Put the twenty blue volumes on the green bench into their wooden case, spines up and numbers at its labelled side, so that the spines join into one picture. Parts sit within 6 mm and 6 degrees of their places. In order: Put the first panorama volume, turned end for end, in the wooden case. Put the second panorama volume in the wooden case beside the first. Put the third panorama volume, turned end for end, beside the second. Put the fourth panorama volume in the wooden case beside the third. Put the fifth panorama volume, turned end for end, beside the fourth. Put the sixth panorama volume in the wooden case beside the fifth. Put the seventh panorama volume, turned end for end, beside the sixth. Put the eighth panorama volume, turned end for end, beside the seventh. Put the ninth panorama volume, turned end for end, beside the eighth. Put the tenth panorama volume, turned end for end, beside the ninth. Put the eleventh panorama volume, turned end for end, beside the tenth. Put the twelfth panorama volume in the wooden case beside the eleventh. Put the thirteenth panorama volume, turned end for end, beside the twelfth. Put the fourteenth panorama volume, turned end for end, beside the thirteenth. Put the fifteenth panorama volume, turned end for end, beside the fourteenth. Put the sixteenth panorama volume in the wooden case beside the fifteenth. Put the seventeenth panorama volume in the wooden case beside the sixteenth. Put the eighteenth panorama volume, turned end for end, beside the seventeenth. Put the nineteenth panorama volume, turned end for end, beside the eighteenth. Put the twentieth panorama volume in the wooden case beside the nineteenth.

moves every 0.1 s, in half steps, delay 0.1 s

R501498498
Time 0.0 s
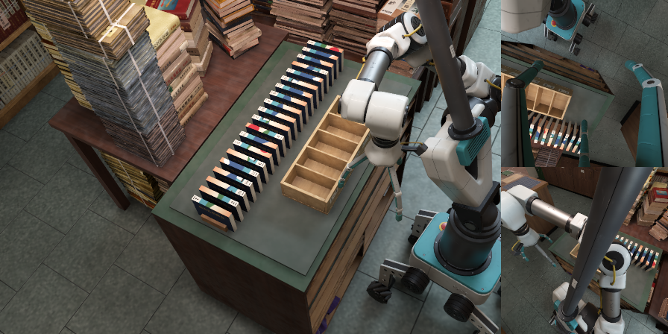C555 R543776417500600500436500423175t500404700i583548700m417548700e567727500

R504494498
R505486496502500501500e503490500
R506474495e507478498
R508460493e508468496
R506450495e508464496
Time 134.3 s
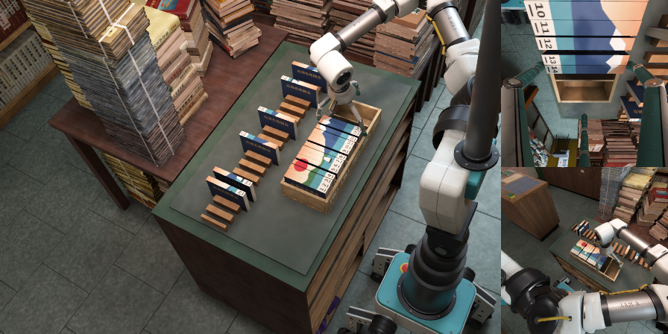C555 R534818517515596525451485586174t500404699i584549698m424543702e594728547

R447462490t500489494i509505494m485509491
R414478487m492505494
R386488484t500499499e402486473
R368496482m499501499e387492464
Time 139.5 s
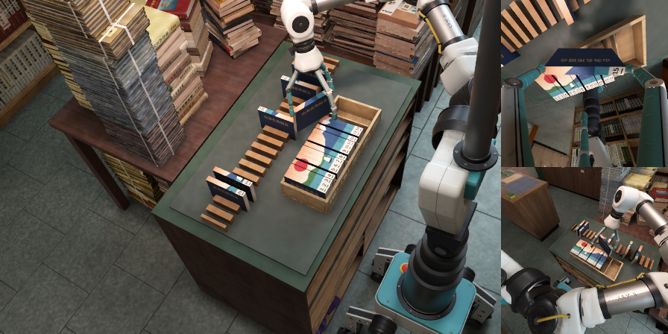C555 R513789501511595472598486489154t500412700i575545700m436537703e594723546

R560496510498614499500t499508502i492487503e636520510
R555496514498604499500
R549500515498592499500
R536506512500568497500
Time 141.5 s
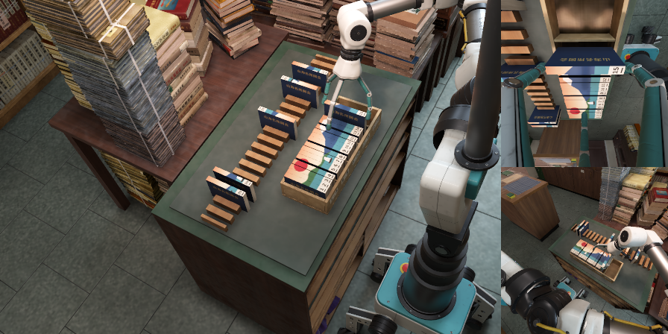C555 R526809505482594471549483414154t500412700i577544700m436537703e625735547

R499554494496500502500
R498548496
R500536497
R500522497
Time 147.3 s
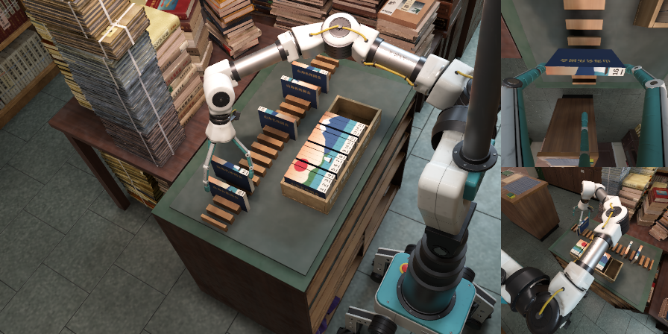C555 R434801459485596475549485414153t500413700i574546700m436537703e531723510

R608434557500500500500
R623460566i490486503
R635482570
R637492571e620490586
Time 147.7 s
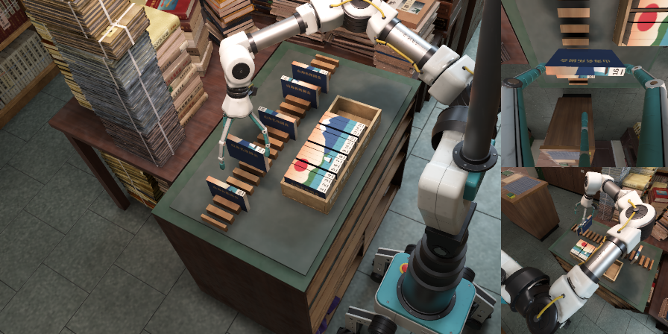C555 R453790469483595475549486414153t500413700i574546700m436537703e550716526

R637496571e626494578
R637498571e630504571
R637498571e634514564
R637498571500500497500e640520556
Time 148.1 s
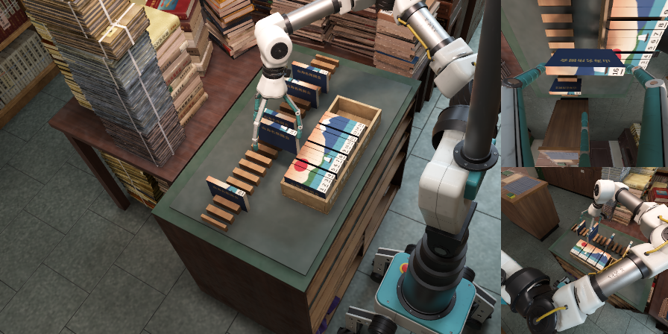C555 R478789482483595475549486414153t500413700i574546700m436537703e574716539

R637496571e643524546
R638498570e649532538
R638498570e652538528
R634498569e648544517
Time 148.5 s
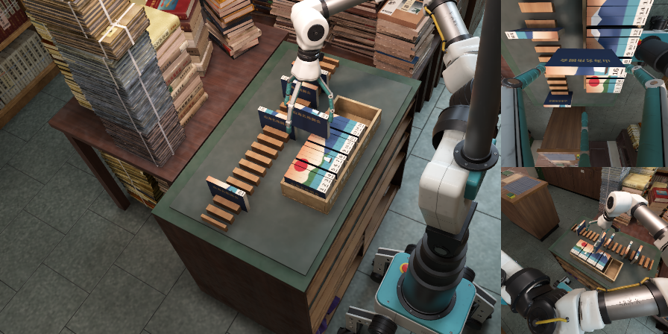C555 R502789495483595474549485414153t500413700i574546700m436537703e601721546

R623498563e635548507
R607500554i490486503e623546500
R580504540
R553510526
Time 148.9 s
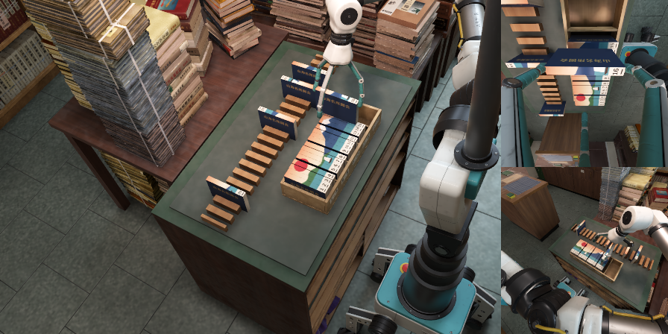C555 R524790507483595474549485414153t500413700i575546700m436537703e623729547

R524512511
R509510502
hold
hold
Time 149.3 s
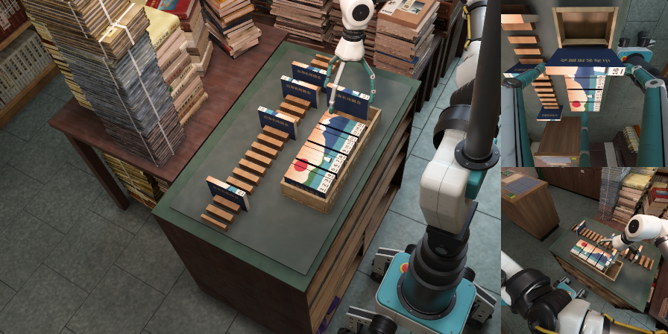C555 R529792509484595474549485414153t500413700i575545700m436537703e626731546

hold
R503502500499498502500
R504508501496496502500
R506516502495498504500
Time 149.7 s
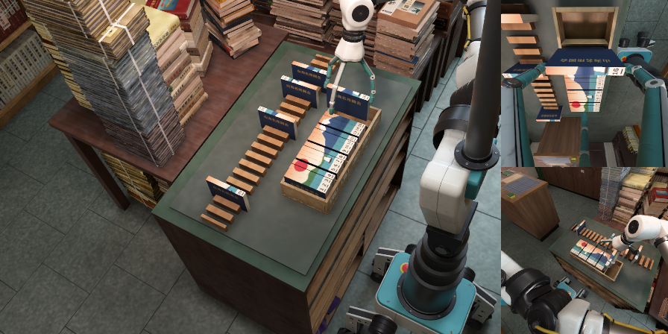C555 R529793509484595473550484415153t500413700i575545700m436537703e627732546

R504522501495500504500
R501524496494500505500
R497526490491500506500
R497526490491500506500
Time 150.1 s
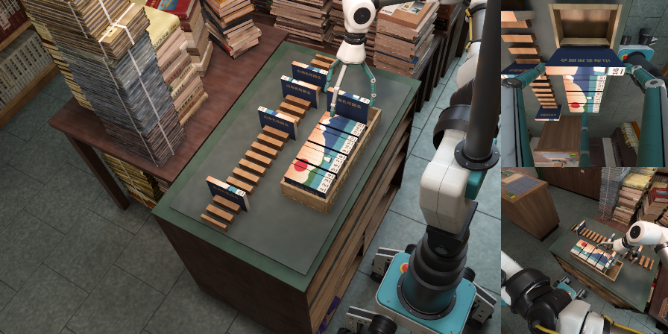C555 R529798509481593469551482416153t500413700i575545700m436537703e630735546

R498528493
R499532494
R499536494503500500500
R498546493507500498500
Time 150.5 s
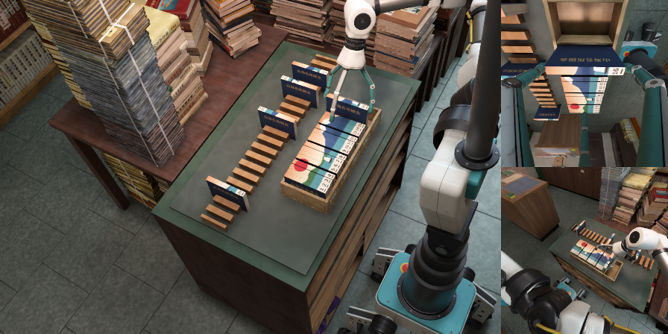C555 R528804508480592467551481416153t500413700i575545699m436537703e631737546

R498552493509500494500
R498556493509500494500
R499554494509500494500e486498505
R501546496
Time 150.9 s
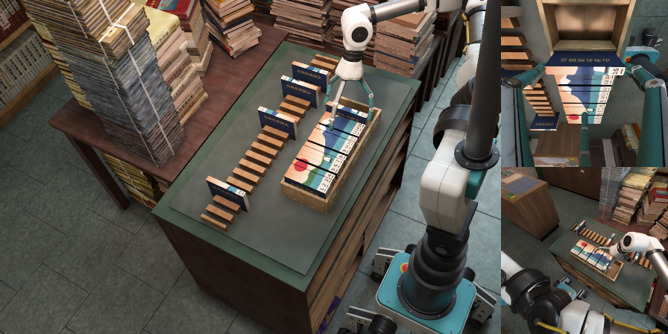C555 R528814508483594471550483415153t500413700i575545699m436537703e627737547

R501536496504500498500
R500526497
R502516497
hold
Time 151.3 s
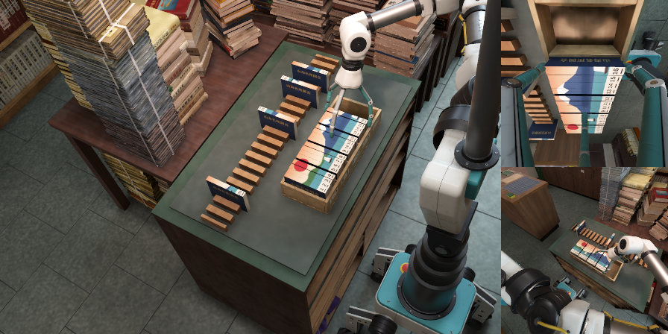C555 R528820508484595472550484415153t500413700i575545699m436537703e625738547

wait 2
R500500497
hold
Rt499507501i493490502
R501502498t500502501i498496501
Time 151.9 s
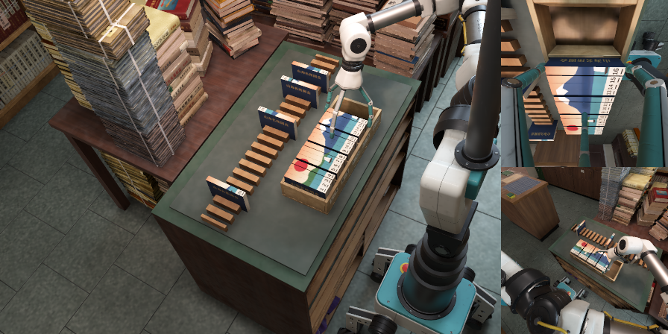C555 R528820508484595473550484415153t500413700i575545699m436537703e625737547

Rt500499500i501500500m499500500
Rt500499500i501500500m499501500
R500498497t500499500i501501500m498501500
R500490497t500498500i502501500m497502500
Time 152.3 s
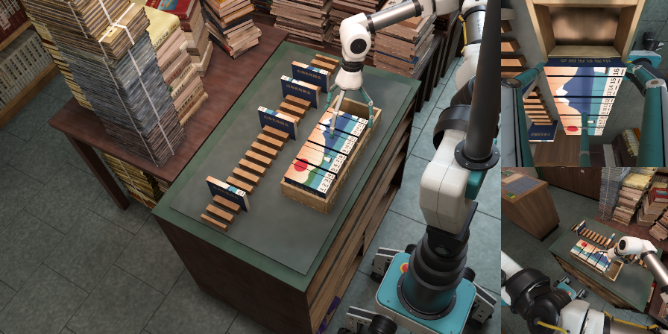C555 R528821508484595473550484415157t500410699i577547699m435538703e625738547

R500478497t500494500i505502500m492505500
R498460503t500489498i509504498m484509497
R492448514t500486495i512506495m479512493
R480454540t500486492i513506493m480511490
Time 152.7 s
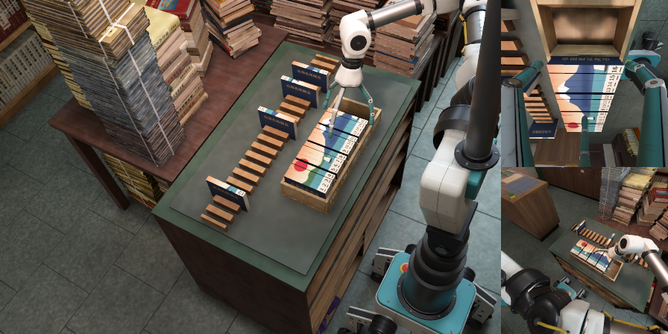C555 R528815509484595473550484415175t500399697i586551697m419547700e626737547

R469470567501500498500t500492494i509504494
R454486601m493504495
R444492623503500500500e458488506
R439496637e442488506
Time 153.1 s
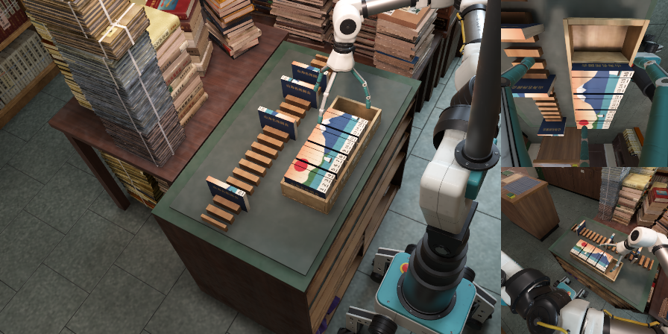C555 R521812525484595473550484415175t500391691i595555691m405555692e621735548

R437496643503502500500e434488505
R437498643e425494503
R436500640504502501500
R441500631504502501500
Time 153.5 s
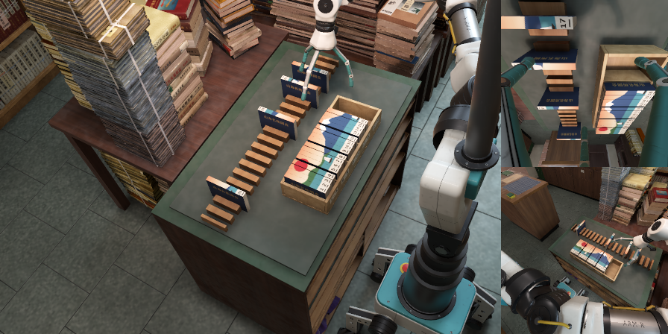C555 R509812551485595473549484415175t500391691i595555691m405555692e607733549

R447504616
R460514585
R475522556
R489522527504500501500
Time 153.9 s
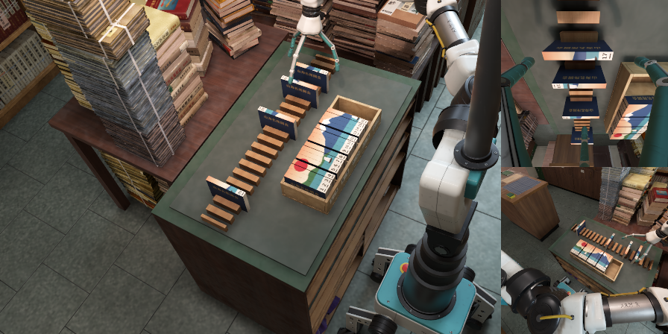C555 R502814569485595474549484414175t500391691i595555691m405555692e594736548

R496516509
hold
R501502496
hold
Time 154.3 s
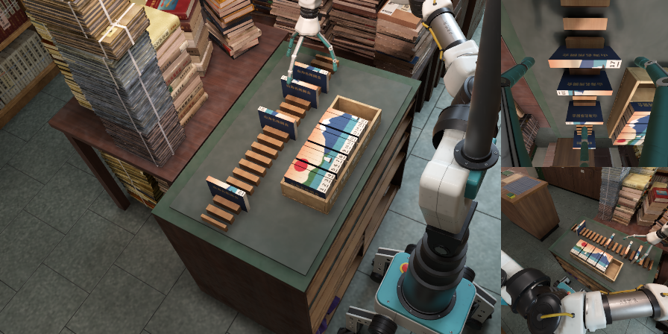C555 R501817570485596475549486414175t500391691i595555691m405555692e593737548

hold
hold
R501506498t500501502i498499502m503498503
R501518498t500507505i493496505m508495506
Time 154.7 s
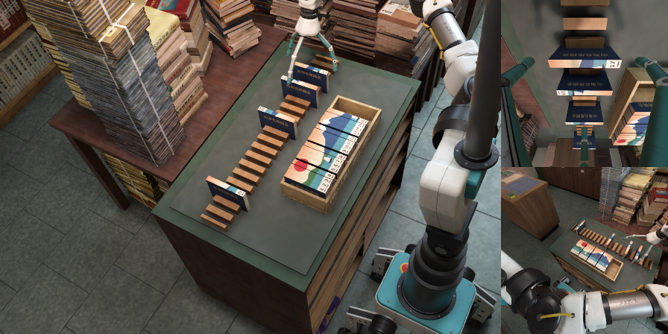C555 R501817570484596475549486414175t500391691i595555691m405555692e593737548

R502528497t500512507i490494507m512493507
R501528496t500513506i490494506m512493505
R501518496t500511504i491495504m510494503
Rt500509501i491495502m509495501
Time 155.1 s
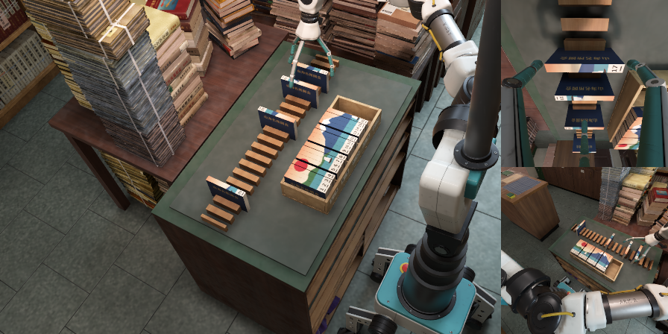C555 R501822570485596475549486414175t500406699i583548699m420546699e592739549

Rt500512500i491495501m510494500
Rt500511500i490494500m504498500
Rt500498500i501500500m504498500
Rt500503501i495495502m503498501
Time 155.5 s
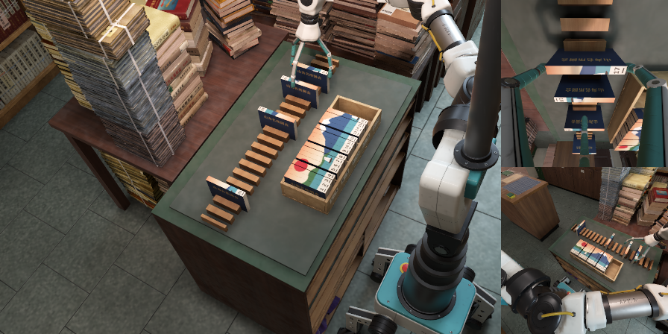C555 R501823570484596475549486414161t500413699i577547698m428542700e592739549

R502488497t500509502i489491504m510494502
R502478497t500513502i487491504m511494502
R500450497t500510502i487490503
R501422496i489488503
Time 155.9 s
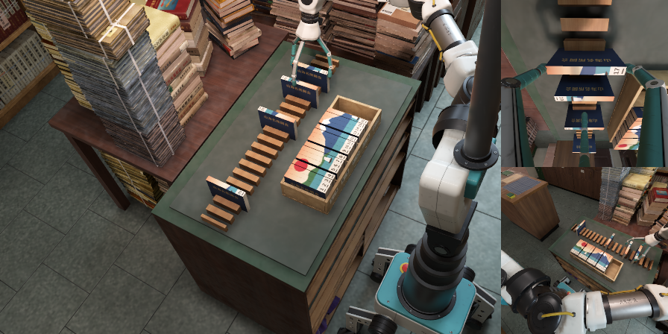C555 R501820570484596475549486414150t500415699i575548699m439535702e593738549

R503390490e504456495
R511374478i490487503
R525376457
R539392432
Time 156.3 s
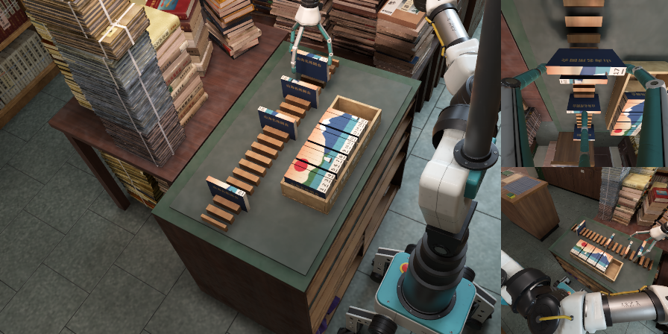C555 R502800567484596475549486414149t500415699i575547699m440535702e597729548

R554424406498500499500
R566450384
R574476370i491486503
R576488367e591512496
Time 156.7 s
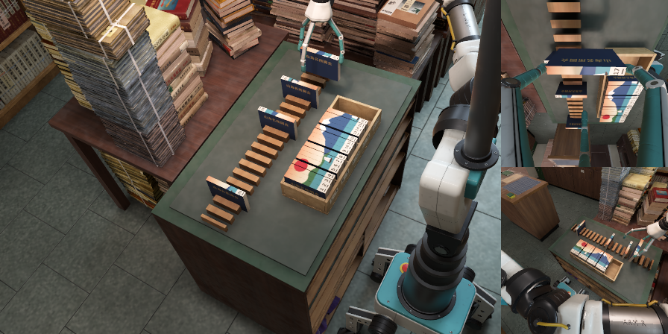C555 R513790549484596475549486414149t500415699i575547699m440535702e612727548

R576494364e585516494
R576498367e576522492
R569498376e566522492
R560500395e553520493
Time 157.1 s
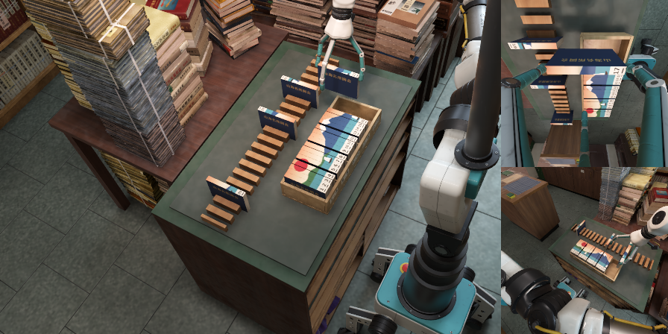C555 R526790526484596476549486414150t500415699i576546699m440535702e626730546

R541504423
R527512448
R513514472
R507510488497500500500
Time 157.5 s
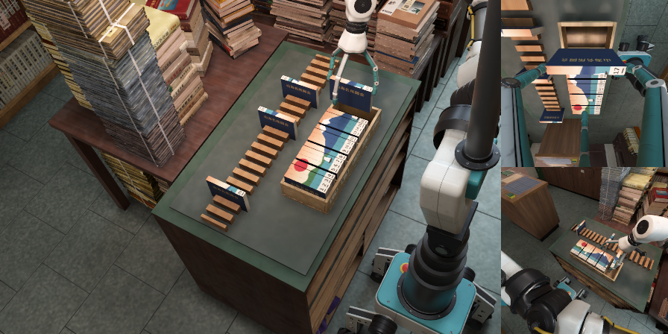C555 R532791515484596475549486414150t500415699i576546699m440535702e631732546

R502504497
hold
R500498497
hold
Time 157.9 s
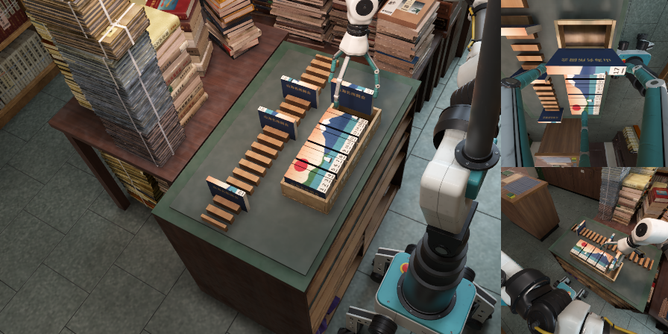C555 R532792515484595474549485414150t500415699i576546699m440535702e631733546

hold
R500504497
R500512497502498501500
R500524497
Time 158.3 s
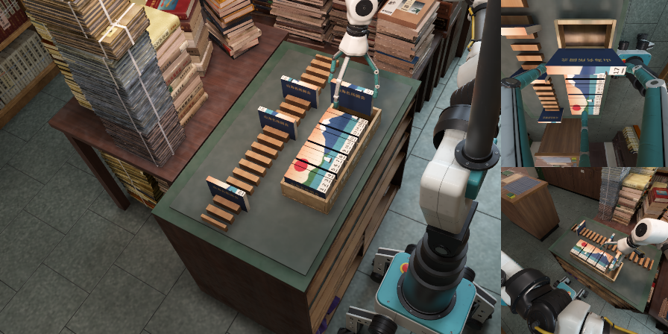C555 R532794515484595474549485414150t500415699i576546699m440535702e631733546

R500532497
R501542496
R499548494
R499552494
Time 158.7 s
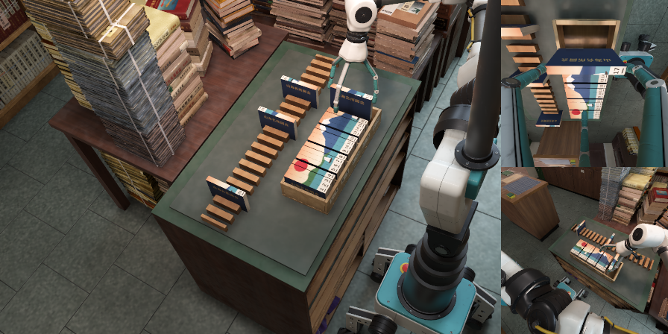C555 R532801515483595474550485414150t500415699i576546699m440535702e632735546

R499556494500500500500
R498560493499500502500
R499560494496500502500
R499556494
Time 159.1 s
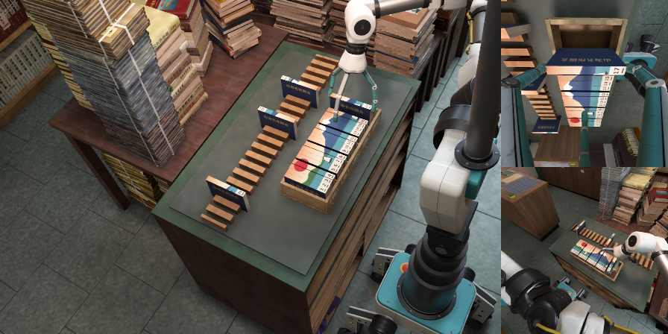C555 R531812514483595473550485415150t500415699i576546699m440535702e631738546

R500548497496502502500
R500534497e507504500
R501522496502500501500
R501508496
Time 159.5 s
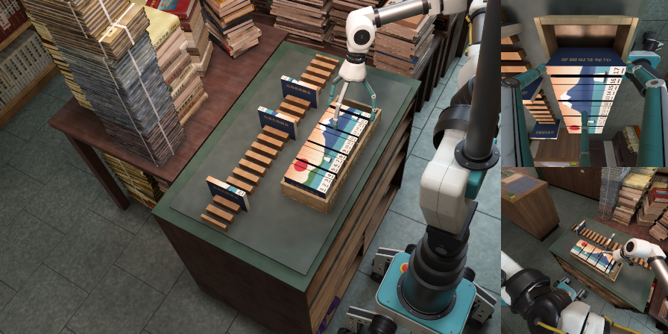C555 R531819514482594471549483415150t500415699i576546699m440535702e632739546

hold
hold
R501502498t500507502i492490503
Rt500502500i498496501
Rt500499500i501500500m499500500
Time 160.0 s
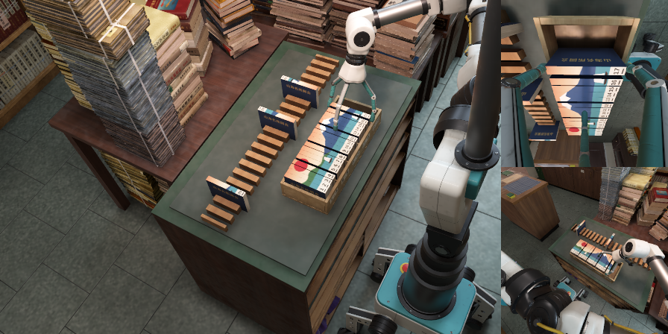C555 R531820514482594472550484415150t500414699i576547699m440535702e631739546

Rt500499500i501500500m499501500
R500494497t500498500i502501500m498501500
R500484497t500498500i502501500m497502500
R497464498t500495500i505502500m492505500
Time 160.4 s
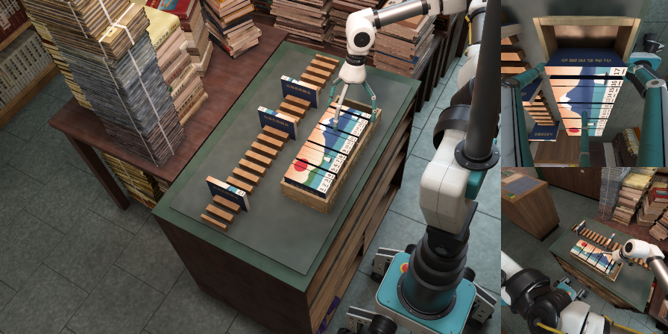C555 R531819514482594472550484415155t500411699i579548699m438536702e631739546

R488450499t500491500i509503498m481511499
R464452498t500487497i512505495m477513496
R436464499t500485493i514506491m478512491
R400482502501500498500t500488493i511505492m485508491
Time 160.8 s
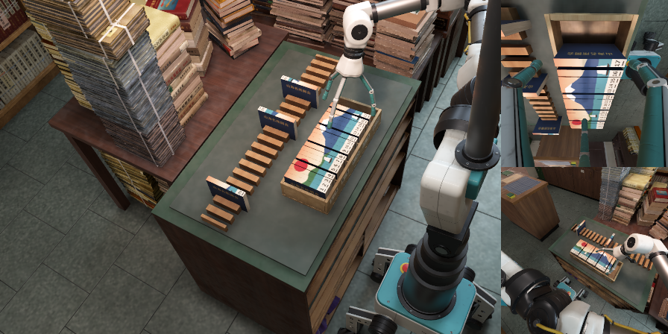C555 R526812514482594472550484415175t500397695i592554694m414550698e626736547

R374492504i505503496e370462512
R355496505504500498500i501500500
R350498506i498499502m499501499
R348498505
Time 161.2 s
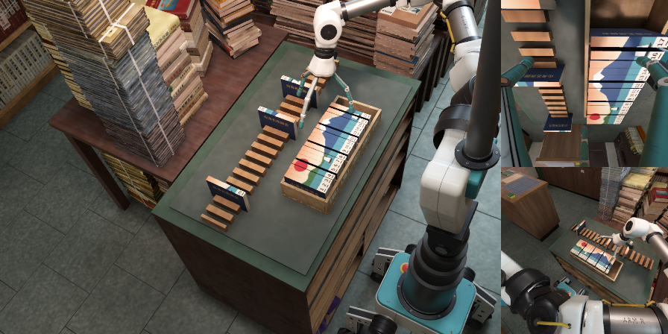C555 R502811516484595473550484415175t500390691i597556691m405555692e600729548

R350500506503502500500
R362502506e366496468
R382506503504500501500e384506467
R415514503504500501500e419514474
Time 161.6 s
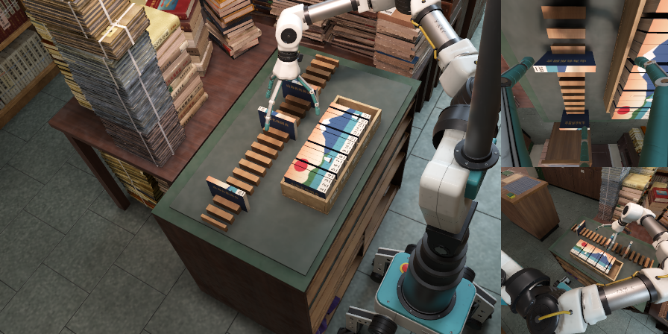C555 R476812518485595474549484415175t500390691i595555691m405555692e575728543

R446520502e446516482
R473520499e472516491
R490516500
R500508497
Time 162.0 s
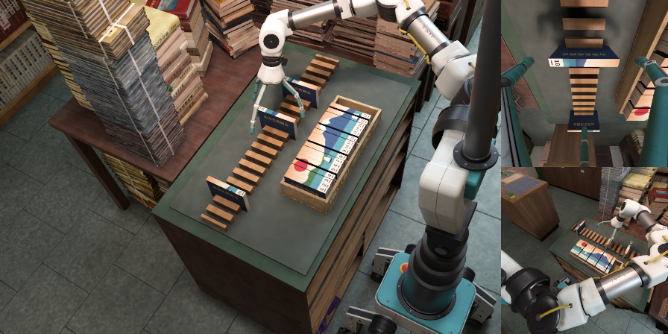C555 R469816518485596475550485414175t500390691i595555691m405555692e568731541

R501502498
hold
hold
R501508498t500507504i494496504m505497504
R501518498t500512507i489494507m510494507
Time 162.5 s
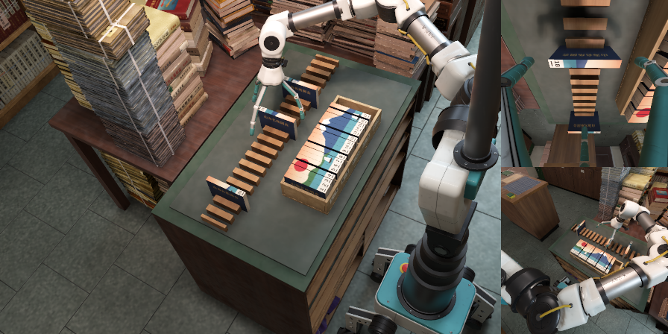C555 R469817518485596475549486414175t500390691i595555692m405555692e568731541

R501528498t500512507i489494507m511494507
R501528498t500511504i490495504m511494504
R501520498t500511502i491495502m510494502
Rt500511501i491494501m509494501
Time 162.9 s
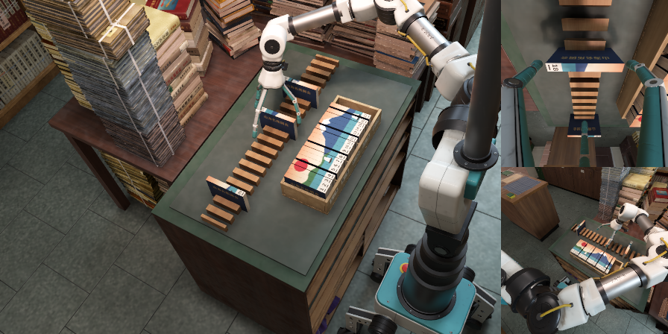C555 R469822518485596475549485414175t500406699i581547699m419547699e568734541

Rt500512500i490494500m510494500
Rt500502501i496497502m503498501
Rt500505503i490492504m506496503
R501494496t500505503i489490505m506497503
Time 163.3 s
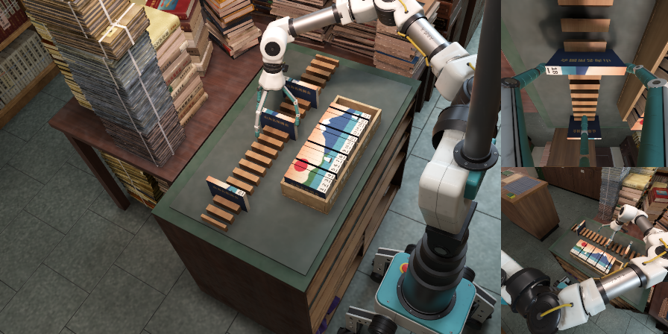C555 R469823519485596475549485414161t500413699i577547699m428541700e568734541

R501486496t500510502i488490503m508495502
R500474497i490490502
R500444497
R502414497t500508501i490488503m501500500
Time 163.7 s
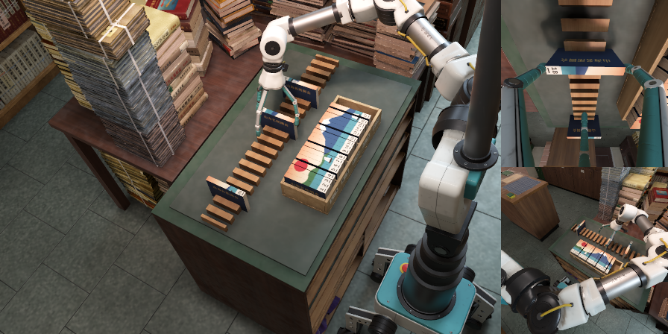C555 R469820518485596475550485414152t500414700i575547700m436536703e568732541

R509384494500494500500
R520372493500482500500
R540378493500460500500e518456499
R563398493501438498500e522464501
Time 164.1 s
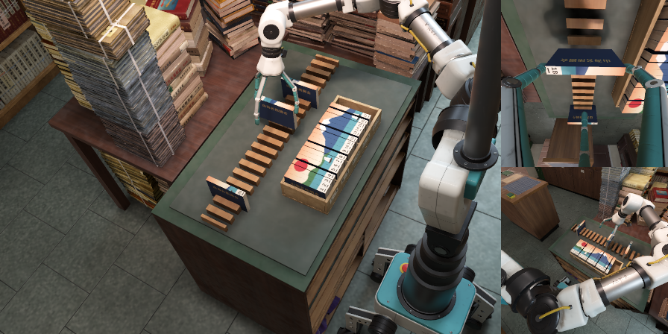C555 R471801518486595474555486418152t500413699i575546700m437537703e571724541

R588432494501414498500e528480506
R602458495501398498500i491487503e528494509
R611482499498388499500e533502513
R612492505500386497500
